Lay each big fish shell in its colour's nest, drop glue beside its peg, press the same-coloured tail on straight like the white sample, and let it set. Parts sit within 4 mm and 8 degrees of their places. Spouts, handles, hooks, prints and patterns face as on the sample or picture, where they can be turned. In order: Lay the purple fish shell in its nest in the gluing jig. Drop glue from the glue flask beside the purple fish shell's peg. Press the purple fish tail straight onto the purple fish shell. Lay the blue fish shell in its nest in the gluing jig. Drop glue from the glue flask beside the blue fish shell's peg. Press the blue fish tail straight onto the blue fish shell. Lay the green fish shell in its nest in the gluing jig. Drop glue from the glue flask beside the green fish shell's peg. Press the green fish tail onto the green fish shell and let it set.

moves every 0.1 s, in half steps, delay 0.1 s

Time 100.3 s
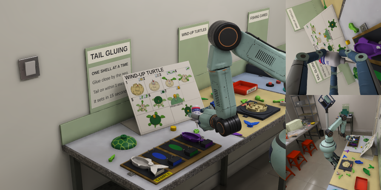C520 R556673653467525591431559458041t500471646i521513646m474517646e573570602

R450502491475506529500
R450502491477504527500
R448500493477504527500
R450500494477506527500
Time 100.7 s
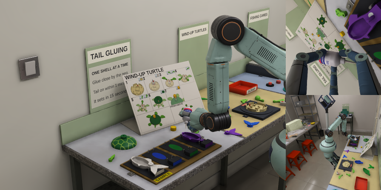C520 R545673652464533587419535453041t500471646i521513646m474517646e576566604

R448500493477506527500
R450500491477506527500
R450500491477506527500
R450500491475506526500
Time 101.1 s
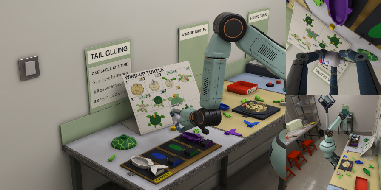C520 R533674650461541583412509454041t500471646i521513646m474517646e577564605

R447498491475506526500
R447498491477506527500
R447500491477506527500
R447500491475506526500
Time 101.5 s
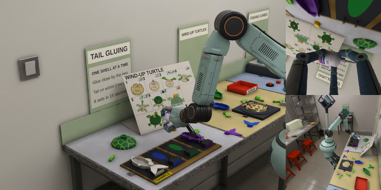C520 R521674648456546577410482460041t500471646i521513646m474517646e578563606

R447498491475506526500
R447496491474508528500
R445496490475508526500
R445496490478506526500
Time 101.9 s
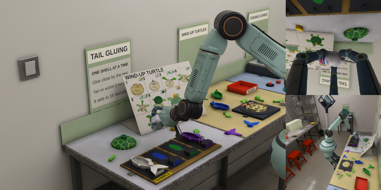C520 R510674646451551571414458471041t500471646i521513646m474517646e578563607

R442496490477506527500
R442494490474508528500
R444494489475508526500
R442494490477508527500
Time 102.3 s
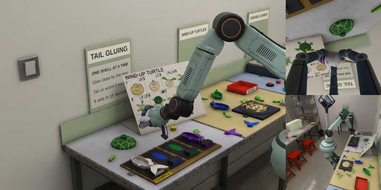C520 R497673644445553564424437486041t500471646i521513646m474517646e576565608

R442494490477508527500
R441494489475508526500
R442496488475508526500
R442496490475508526500
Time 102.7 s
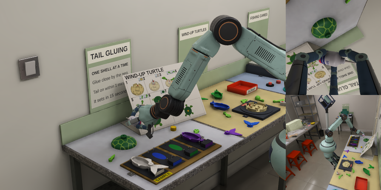C520 R484672641438552559437422504041t500471646i521513646m474517646e573569608

R442496490475508526500
R444498489476508525500
R442500488475508526500
R444504486475508526500
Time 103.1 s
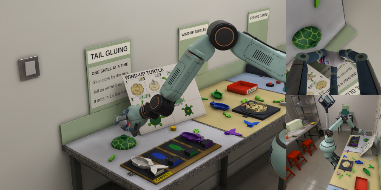C520 R471671639433550554454414523041t500471646i521513646m474517646e570575608

R447506489476510525500
R447510489475510523500
R447514489474510525500
R451518490474510525500
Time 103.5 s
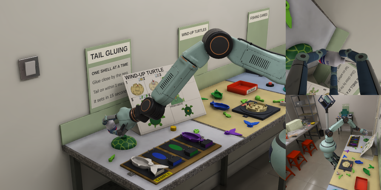C520 R460673636428548551471413540041t500471646i521513646m474517646e566581608

R454524490475510523500
R455530488476510522500
R461536490478508520500
R468540491480508517500
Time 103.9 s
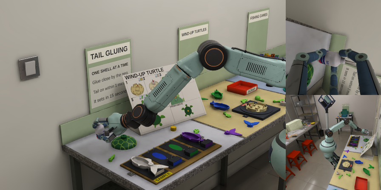C520 R448679634424544548492421560041t500471646i521513646m474517646e561595607

R478546495485506511500
R487548497491502508500
R496536499
R500522500499500502500
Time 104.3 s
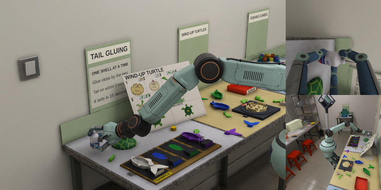C520 R444688633422542546500427568041t500471646i521513646m474517646e558605607

R500510500
hold
hold
hold
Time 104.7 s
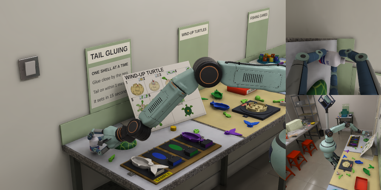C520 R444690633422542546501427568041t500471646i521513646m474517646e558607606

R500504500
R500506500
R500508500
R501508498
R501508498
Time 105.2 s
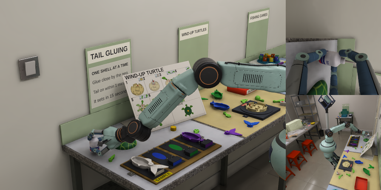C520 R444692633422542546501427568041t500471646i521513646m474517646e558608606

R500506500
R500506500
R500506500
R500506500
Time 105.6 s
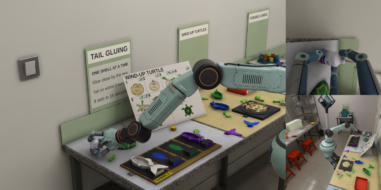C520 R444693633422542546501427568041t500471646i521513646m475517646e558609606

R500500500
Ri496499499m508490496
hold
hold
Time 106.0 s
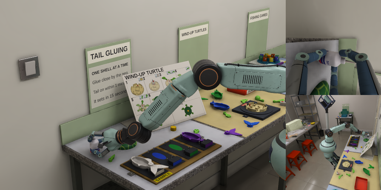C520 R444693633422542546501427568041t500471646i521513646m475517646e558609606

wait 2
Rt500506498i497500499m507492497
Rt500502499i499500499m503497499
Rt500499500i501500500m499500500
Rt500497500i503502500m497501500
Rt500495500i504503500m496502500
Rt500487500i513508501m488505500
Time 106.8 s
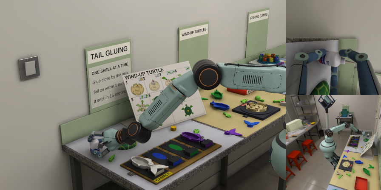C520 R444693633422542546501427568045t500468646i523514645m472519646e558609606

Ri513507501m490504500
Rt500493500m494502500
hold
Rm500499500
